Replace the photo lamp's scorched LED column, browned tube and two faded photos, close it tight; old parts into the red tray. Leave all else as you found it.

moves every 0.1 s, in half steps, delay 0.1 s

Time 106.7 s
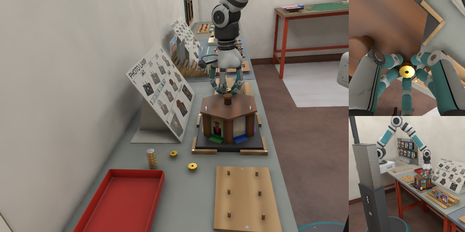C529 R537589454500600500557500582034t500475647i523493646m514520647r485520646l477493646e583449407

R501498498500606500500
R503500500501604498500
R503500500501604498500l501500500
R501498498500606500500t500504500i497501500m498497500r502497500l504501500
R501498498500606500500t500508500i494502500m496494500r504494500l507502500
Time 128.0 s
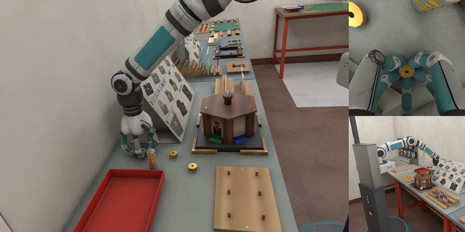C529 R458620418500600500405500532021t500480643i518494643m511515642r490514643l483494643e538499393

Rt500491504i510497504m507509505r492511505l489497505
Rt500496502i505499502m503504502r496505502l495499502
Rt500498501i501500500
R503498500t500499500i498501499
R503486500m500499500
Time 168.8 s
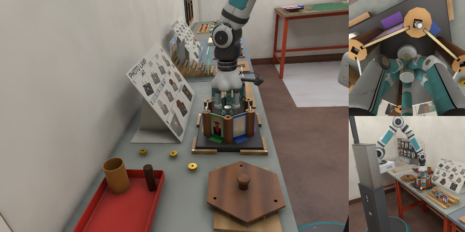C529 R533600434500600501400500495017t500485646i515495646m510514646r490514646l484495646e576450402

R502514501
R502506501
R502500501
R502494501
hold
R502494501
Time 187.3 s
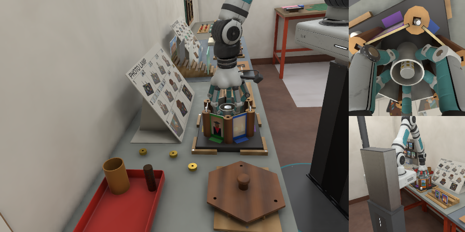C529 R533598435500600501400500496056t500464647i535489647m521530647r479529647l467489647e587450452

Rt500495500i504499500m503504500l495498500
Rt500498500i502499500m501502500r498502500l497499500
hold
Rl499500500
hold
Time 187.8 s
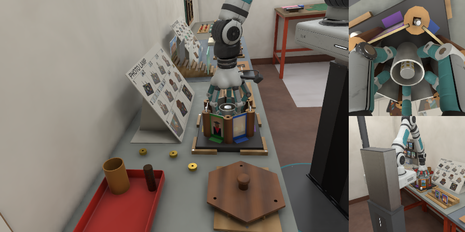C529 R533598434500600501400500496067t500459647i539487647m524534646r475534647l461487647e587450452

hold
R502478501
R502456501
R503438502
R503430502
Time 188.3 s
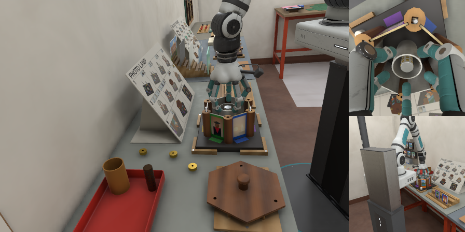C529 R533591434500600501400500496067t500459647i539487647m524534646r475533647l461487647e590447453

R502438501
R502456501
R500478503
hold
hold
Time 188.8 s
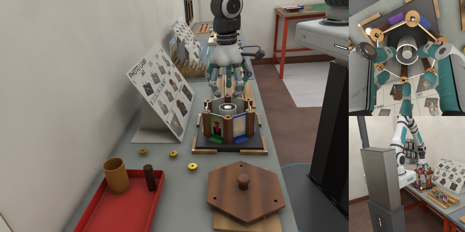C529 R533580434500600501400500496067t500459647i539487647m524534646r475533647l461487647e598442456

hold
B500501500
B502505500
B504512500
B507522500
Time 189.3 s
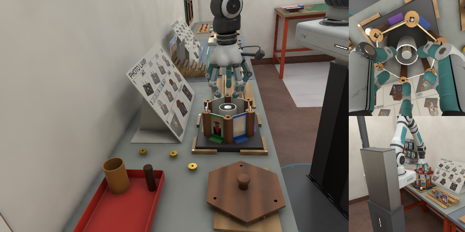C529 R533580433500600500400500496067t500459647i539487647m524534646r475533647l461487647e598442455

B511531500
B514539500
B516545500
B517551500
B519556500
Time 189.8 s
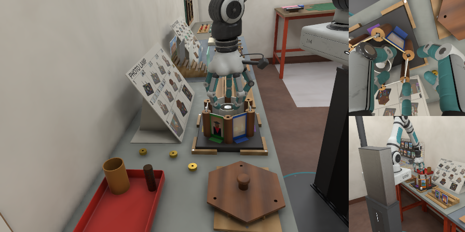C529 R529580413500600500400500496067t500459647i539487647m524534646r475533647l461487647e594442436

B521561500
B522563500
B522565499
B522565499
B522564500
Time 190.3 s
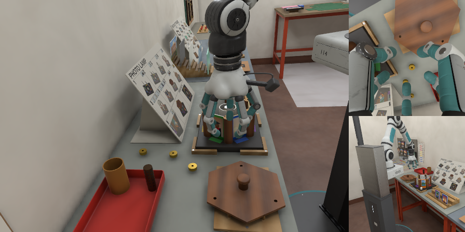C529 R522580377500600501400500497067t500459647i539487647m524534646r475533647l461487647e588442402

B521561500
B520557500
B518552500
B516547500
B513540500
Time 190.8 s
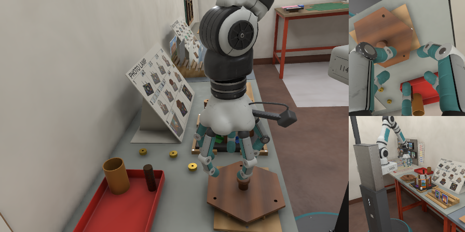C529 R516580344500600501400500496067t500459647i539487647m524534646r475533647l461487647e582442368

B511532500
B508524500
B505516500
hold
hold
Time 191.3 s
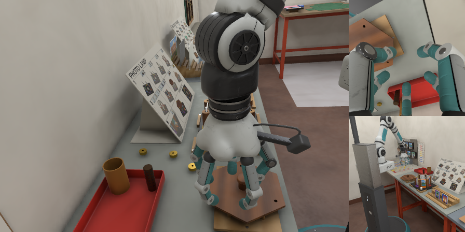C529 R513580330500600501400500497067t500459647i539487647m524534646r475533647l461487647e579441352

hold
hold
hold
hold
hold
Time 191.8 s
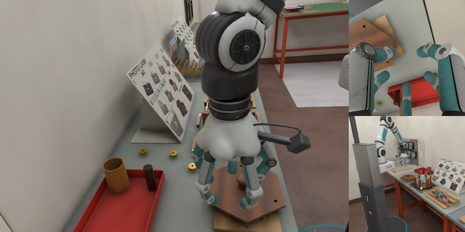C529 R514580330500600501400500497067t500459647i539487647m524534646r475533647l461487647e579442351

hold
hold
Rt500494502i509497502m504504502r497505502l491497502
Rt500479504i529491503m512516504r488517504l473492504
Rt500467503i557482493m522530503r479530502l447483495
Rt500462499i562480482m524533499r476533498l439480483
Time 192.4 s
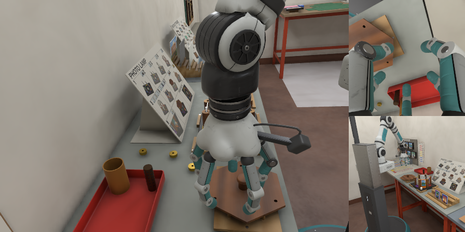C529 R514580330500600501400500497091t500446650i556482650m531543650r468543650l445482650e579442351

Rt500473497i545486480m518525496r482525496l453485480
Rt500483496l478493488
Ri509497492l490497492
Rr499501499l495498496
Rt500501499m500500499r500500499
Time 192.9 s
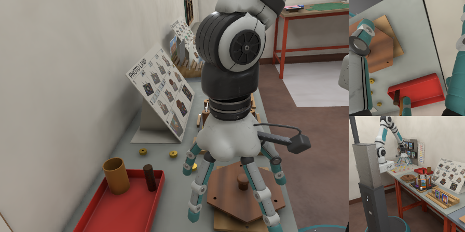C529 R514580330500600501400500497158t500411647i611464630m553573647r447573647l390464632e579442351

R504498511t500510500m498497500r503497500
R509498524t500513500m496494500r504494500
R514496535500502500500t500511500m494492500r506492500
R514494538t500507500m494491500r506492500
R516496539500502500500t500505499m494492499r506492499
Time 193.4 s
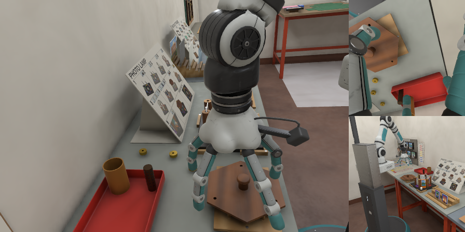C529 R515580335500600501400500497142t500424647i612463629m548565647r453565647l387463629e580441353

R514498538500502500500t500504500m494492500r506492500
R514496538500504500500t500504500m494491500r506492500
R514496538t500505500m493491500r506491500
R516498539500502500500t500507500m493491500r506491500
R514496538500502500500t500507500m493491500r506491500
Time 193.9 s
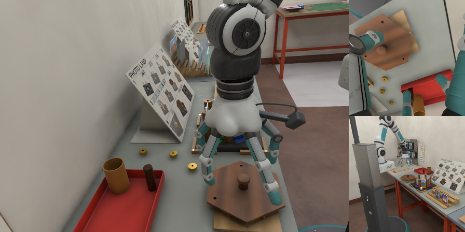C529 R519579345500600500400500500117t500431647i612463629m538552647r462553647l387463629e583439357

R514496538t500508500m493491500r507491500
R516496539500502500500t500507500m493491500r507491500
R516496539500504500500t500508500m493490500r507491500
R514496538t500508500m493490500r507491500
R514496538500502500500t500509500m493490500r507490500
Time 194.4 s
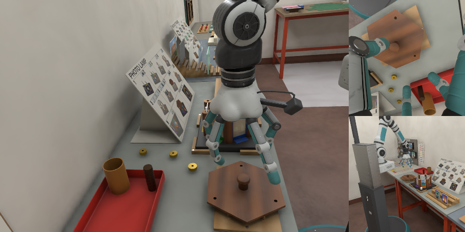C529 R523579355500600500400500502087t500443647i612463629m528539647r471540647l387463629e586437361

R514498538500502500500t500509500m493490500r507490500
R514498538502504501500t500510500m493490500r507490500
R514496538t500511500m493490500r507490500
R514496538500502500500t500511500m493490500r507490500
R515498536t500511500m493490500r507490500
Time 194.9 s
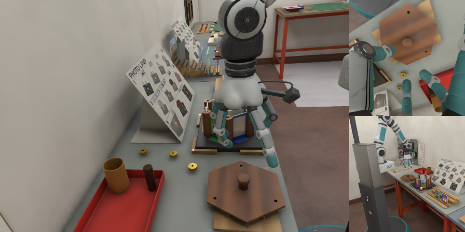C529 R526578365500600500400499504054t500458647i612463629m518525647r481526647l387463629e590436364

R514498538500502500500t500511500m496495500r507491500
R514496538500504500500t500512500m496495499r504495499
R514496538t500512500m497496499r503496499
R517496538501502498500t500512499
R515498536t500502499i500500501m498497499r503496499l501500501
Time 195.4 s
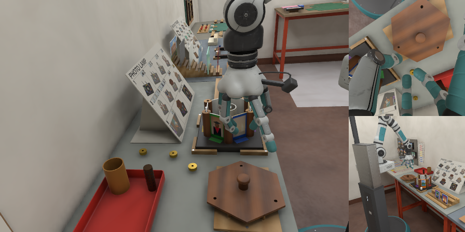C529 R530578375500600500400500506027t500476647i612463629m511516647r488516647l387463629e592435368

R514498538502504501500t500499500m500499500r500499500l500501500
R514496538t500502500l500501500
R514496538500502500500t500504499m499498499r501499499l501500500
R514498538500502500500t500508496i498501502m496495497r504495497l505501504
R514498538t500501500i502499498m500501500r500501500l499499499
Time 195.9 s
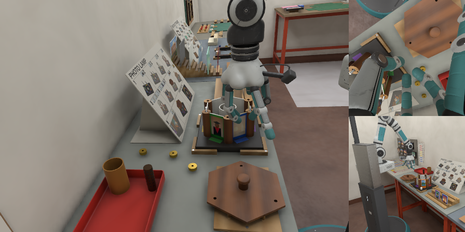C529 R533577385500600500400500509020t500481646i611464631m510514646r490514646l388464630e595434370

R515496536500502500500t500500501i502499498m499500500r501500500l499500499
R515496536500504500500t500503499i500500499m499498499r501498499l501501502
R514498538t500499501m502502501r498502501l501500501
R513498537501502498500t500499501i502500498r498502501l499499499
R513496537501502498500i504499496m502503502l498499498
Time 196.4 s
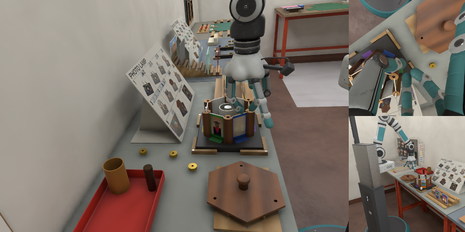C529 R537577395500600500401500511016t500483645i608465633m509513645r491513645l390464631e596434373

R513496537500502500500i504499496
R515498536500502500500i504499496
R515498536500504500500
R514498538i504499496
R514498538
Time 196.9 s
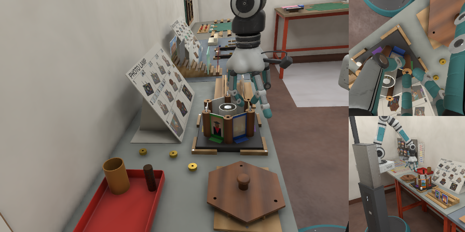C529 R541576405500600499401500514021t500481646i609465633m511515647r489514646l388463629e597434376

R513498537500502500500
R513496537
R515496536503504500500
R515496536
R514496535500502500500
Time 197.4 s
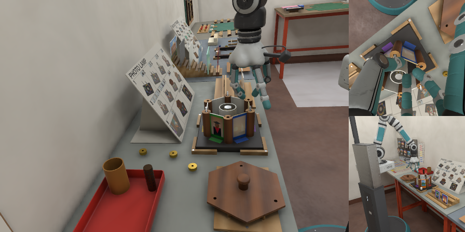C529 R544576415500600500401500516021t500481647i609465633m511515647r489514646l388463629e598434379

R514498535
R514498538500502500500
R514498538500504500500
R514502535
R514504535501502498500
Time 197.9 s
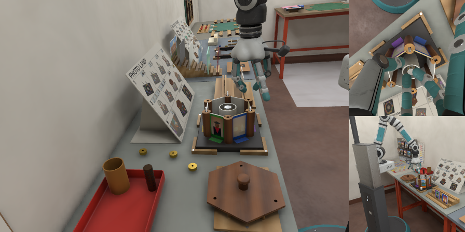C529 R548575425500600499402500518021t500481647i609465633m511515647r489514646l388463629e598435382

R512510531
R508516523502502501500
R506516512
hold
hold
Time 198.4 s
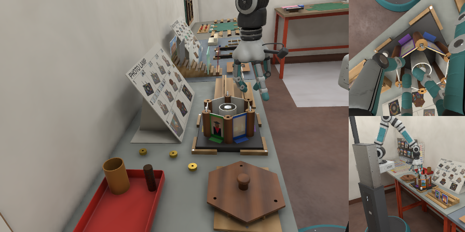C529 R550579432500600500402500520021t500481647i609465633m511515647r489514646l388463629e596437387

hold
hold
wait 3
R500522497
R501546496
R501564496
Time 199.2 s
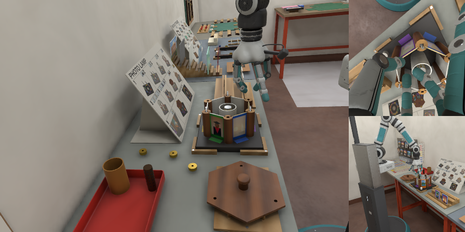C529 R550580431499600500402499520021t500481646i609465633m511515647r489514646l388463629e595437388

R501568498t500502500i504498496m499498500r501499500
R500556500t500505500m497496500r503497500
R500538500500500500500m497496500
R501518498t500505500m496495499r503496500
Rt500505500m496495499r503496500
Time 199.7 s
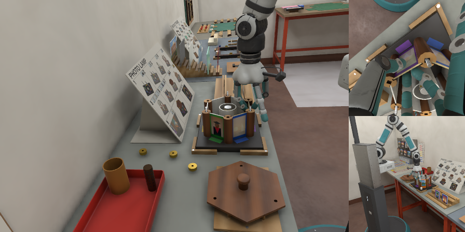C529 R550596431500600500402500520014t500485647i610464632m509512647r491513646l388463629e585444397

Rt500505500m497495500r502496500
Rt500505500m497496500r503496500
Rt500505500m496495502r504496500
R503488500t500500499m497497501r505495501
R503472500t500502499m497497498r505494501
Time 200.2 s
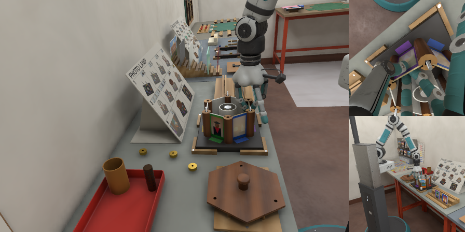C529 R550596431500600500402500519004t500491647i610464632m506508649r493508648l388463629e585444397

R500444500t500507496i502500498m494493493r505495495l501501501
R501414498t500512494i499501501m491490491r507492491l506502505
R503396500t500515491i495502504m489488490r509490488
R501394498i494502505m490488491l506502505
R488412489503492500500i495501504m490486492r509489491l506502505
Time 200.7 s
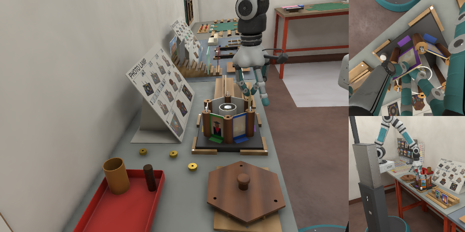C529 R550579431500600500402500520001t500493647i607466635m506507648r494507648l392465633e596437387

R471436476507482500500i497501502l506502505
R449466457512472501500r509490492l506502504
R430494440516462502500l506502504
R417510431518454503500i497501502m489486490l506502504
R414514428519454502500i496501502l507502504
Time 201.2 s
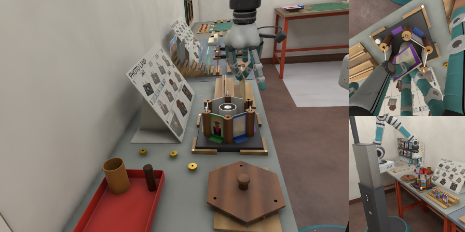C529 R540565422498600509400498499000t500493646i600468640m505506649r494507647l400468639e603433376

R415514430520454500500l507502504
R418516429520454500500i497501502
R418514429521456498500i496501502l504501502
R418514429522456497500
R417514431522456494500
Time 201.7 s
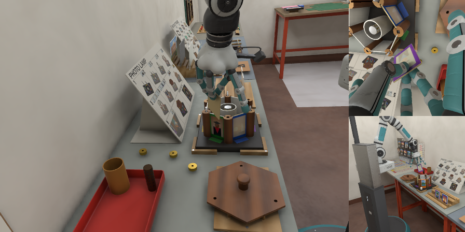C529 R516569403492596526410504457000t500493646i596469642m505506649r494507647l408470644e590436371

R417514431523456492500i498501501r508491493l502501501
R418514429524458491500i497501501m489485489
R418514429524458491500
R419514432524458488500
R419514432525460486500
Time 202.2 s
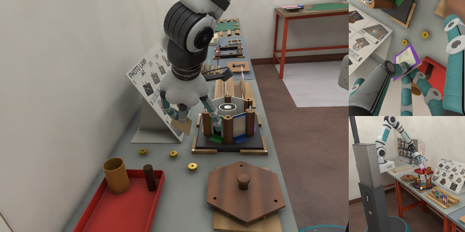C529 R492573384486589543435524428000t500493646i590471645m505506649r494507647l411471645e572444362

R419514432525462486500
R420514430526462485500
R420514430528462483500
R419516432527462480500
R422524437527464480500t500512493i499500500m488484489r508491494
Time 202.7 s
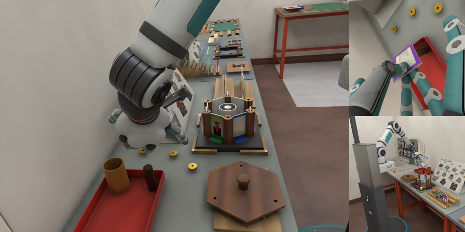C529 R469577365481579558470551420000t500493646i590471645m505506649r494507647l411471645e556460348

R430536440527466480500
R443554453528466479500
R459570467530468477500t500513492m488484488r509490492
R479566482526474479500
R493552492519480484500
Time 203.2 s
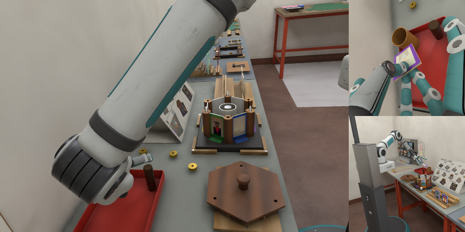C529 R451589351476567571508574433000t500492647i588471645m505505649r494507648l411471645e542486336

R499528502510488493500
R502510504
R502498504500498500500
R503498502
hold
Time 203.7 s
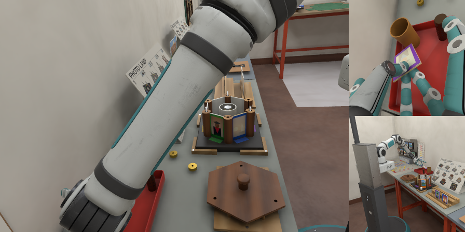C529 R450597350474562574521579442000t500492647i589471645m505505649r494506647l411471645e540494333

R503512502
R506530505
R506544505
R505548504
R503540502
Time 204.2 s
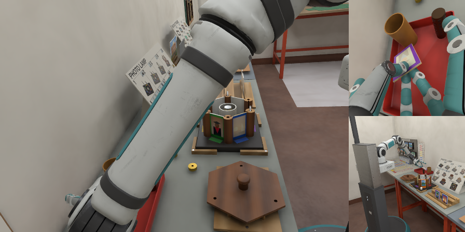C529 R451603350474562574521579442000t500492647i589471645m505505649r494506647l411471645e539498333

R502526501
R502512501t499513493m488483487
hold
hold
hold
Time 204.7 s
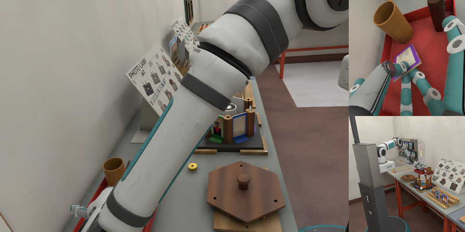C529 R451609350474562574521579442000t500492647i589471645m505505649r494506647l411471645e538503332

hold
R502498504
R502496507
hold
hold
hold
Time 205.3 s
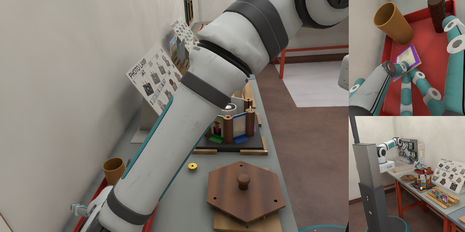C529 R451609351474562574521579442000t500492647i589471645m505505649r494506647l411471645e538502332

Rt500509495m492489492r506494495
R502498501t500502499m498497498r501498499
Rt500499500m500501499r500501500
Rm501501498
Rt500499499r500501499
Rm500501498r499501499
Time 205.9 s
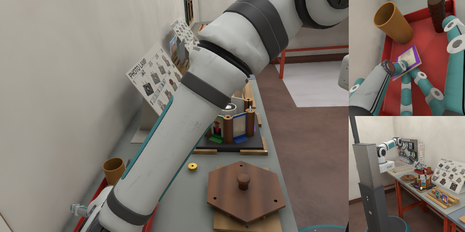C529 R451609351474562574521579442004t500490648i589471645m507507649r493508648l411471645e538502332

Rt500497499i503499499m502503499r498503499l497499499
Rt500494499i511497494m503505499r498504500l489496494
Rt500496500i513496492m502504500l484495490
Rt500498500i513496492m501503500r500502500l484495489
Ri514495490l487496490
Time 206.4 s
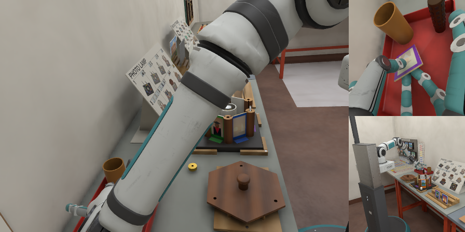C529 R451609351474562574521579442013t500485647i598468639m509511647r491511647l399467639e538502332

Ri511496492m499500500l491497493
Ri508497494
Rl497499497
hold
R503496500
R504492495l497499497
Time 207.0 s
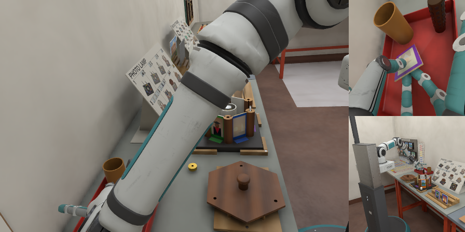C529 R451609351474562574521579442013t500485647i612463630m509511647r491512647l389464631e538502332

R506486492
R507476488i500500499
R506468489
R504464495i501500499
R503468500i504499496
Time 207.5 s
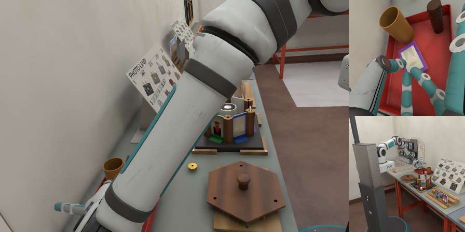C529 R452604348474562574521579442013t500485647i610464632m508511647r491512647l388464630e539499331

R502480501i504499496
hold
hold
Ri502499498
R502490504499502502500t500498500m501502500r499502500
R505468506494506505500t500497500m502504500r498503500
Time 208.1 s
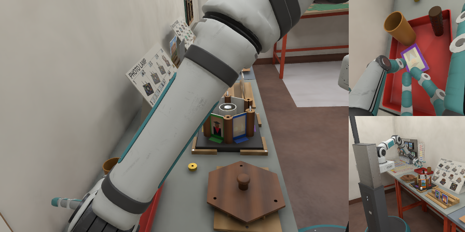C529 R452601348474562574520579442013t500485647i610464632m508511647r491512647l388464630e540496331

R509448512488510509500t500497500i503499497r498503500
R518434526485514514500
R528434543481518516500m501501500
R540448560480522517500
R549468574481522516500
